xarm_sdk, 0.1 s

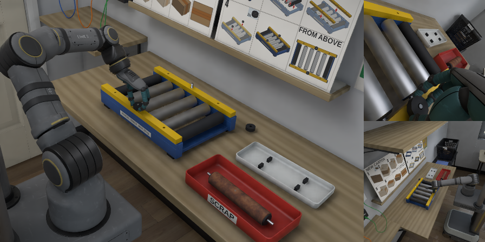R 393 206 92, 0 -1 -100, 25 -97 1, 21, tips 11 23 104, 24 56 105, 2 57 106. Base. Camera -259 -650 766, 58 59 -56, 74 -68 5
arm.set_servo_cartesian([393.2, 205.7, 92.2, 179.6, 0.0, 14.4])
arm.set_gripper_position(224)
arm.move_thumb(10.8, 22.5, 104.1)
arm.move_index(23.9, 55.7, 105.1)
arm.move_middle(2.2, 57.1, 105.6)
base.move(0.0, 0.0, 0.0)

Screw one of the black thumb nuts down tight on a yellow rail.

arm.set_servo_cartesian([392.7, 205.4, 92.7, 180.0, 0.3, -4.1])
arm.set_gripper_position(71)
arm.move_thumb(18.4, 56.5, 87.6)
arm.move_index(16.9, 31.8, 94.1)
arm.move_middle(3.7, 43.5, 100.1)
base.move(-0.1, 0.2, 0.0)
